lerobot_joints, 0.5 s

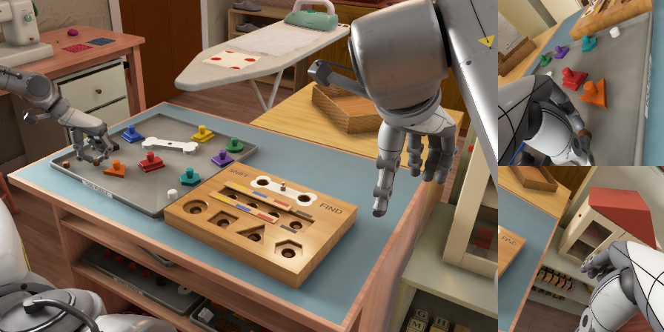R joints 90 92 -54 108 -87 85 -140, 529 -320 292, 0 0 -100, 100 0 0, 104, tips 9 -10 133, 25 112 135, 7 113 135, -11 113 131. L joints 40 114 -57 122 124 -28 -33, 476 485 22, 4 -4 -100, -78 62 -5, 3, tips 17 -36 122, 19 -63 123, 7 -47 75, -11 -44 67. Torso joints 542. Camera 33 -536 611, 61 61 -50, 71 -70 1
{"right_j1.pos": 89.8, "right_j2.pos": 91.9, "right_j3.pos": -53.7, "right_j4.pos": 107.7, "right_j5.pos": -87.5, "right_j6.pos": 85.1, "right_j7.pos": -140.1, "right_grip.pos": 100, "right_thumb_x.pos": 8.8, "right_thumb_y.pos": -10.0, "right_thumb_z.pos": 133.1, "right_index_x.pos": 24.9, "right_index_y.pos": 112.2, "right_index_z.pos": 134.9, "right_middle_x.pos": 6.5, "right_middle_y.pos": 112.7, "right_middle_z.pos": 135.3, "right_ring_x.pos": -11.4, "right_ring_y.pos": 113.1, "right_ring_z.pos": 131.3, "left_j1.pos": 39.6, "left_j2.pos": 113.9, "left_j3.pos": -57.1, "left_j4.pos": 122.4, "left_j5.pos": 124.3, "left_j6.pos": -28.1, "left_j7.pos": -32.8, "left_grip.pos": 3, "left_thumb_x.pos": 17.4, "left_thumb_y.pos": -36.5, "left_thumb_z.pos": 122.0, "left_index_x.pos": 18.7, "left_index_y.pos": -63.5, "left_index_z.pos": 123.3, "left_middle_x.pos": 7.0, "left_middle_y.pos": -47.4, "left_middle_z.pos": 75.0, "left_ring_x.pos": -10.9, "left_ring_y.pos": -43.7, "left_ring_z.pos": 66.6, "t1.pos": 542.5}

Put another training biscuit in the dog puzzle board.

{"right_j1.pos": 89.8, "right_j2.pos": 91.9, "right_j3.pos": -53.7, "right_j4.pos": 107.7, "right_j5.pos": -87.5, "right_j6.pos": 85.1, "right_j7.pos": -140.1, "right_grip.pos": 100, "right_thumb_x.pos": 8.8, "right_thumb_y.pos": -9.9, "right_thumb_z.pos": 133.1, "right_index_x.pos": 24.9, "right_index_y.pos": 112.2, "right_index_z.pos": 134.9, "right_middle_x.pos": 6.5, "right_middle_y.pos": 112.7, "right_middle_z.pos": 135.4, "right_ring_x.pos": -11.4, "right_ring_y.pos": 113.1, "right_ring_z.pos": 131.4, "left_j1.pos": 42.5, "left_j2.pos": 113.4, "left_j3.pos": -49.0, "left_j4.pos": 126.0, "left_j5.pos": 115.4, "left_j6.pos": -34.1, "left_j7.pos": -15.2, "left_grip.pos": 0, "left_thumb_x.pos": 17.3, "left_thumb_y.pos": -39.4, "left_thumb_z.pos": 121.1, "left_index_x.pos": 18.9, "left_index_y.pos": -60.8, "left_index_z.pos": 122.3, "left_middle_x.pos": 7.0, "left_middle_y.pos": -47.3, "left_middle_z.pos": 73.7, "left_ring_x.pos": -11.0, "left_ring_y.pos": -43.8, "left_ring_z.pos": 66.2, "t1.pos": 542.4}
